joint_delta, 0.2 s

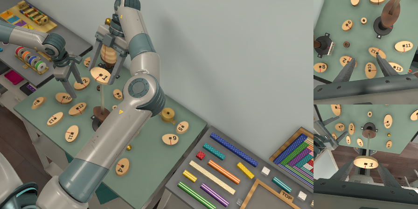R joints 114 5 -102 61 -38 111 59, 559 10 354, -51 0 -86, 1 -100 0, 87. L joints 84 49 -87 114 -95 76 5, 581 191 93, 12 -22 -97, -88 -48 0, 78. Torso joints 661. Base. Camera 51 -503 1199, 52 27 -81, 60 -79 13

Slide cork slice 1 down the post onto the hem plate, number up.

R500500500499500501500489 L476532510521439455621500 B500500500
